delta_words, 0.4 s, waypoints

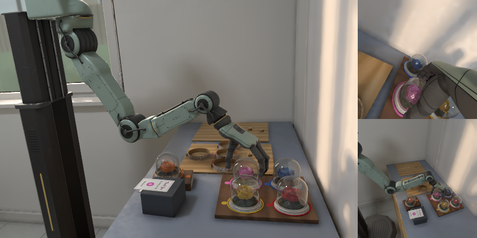R 196 469 1008, 0 100 0, 88 0 -47, 105, tips 20 -6 149, 27 118 150, 5 118 150, -16 118 146. Base. Camera 550, -2 27 96, 100 8 0

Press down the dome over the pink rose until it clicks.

R up 66 close 1t500500500i500500500m500500500r500500500 B500500500
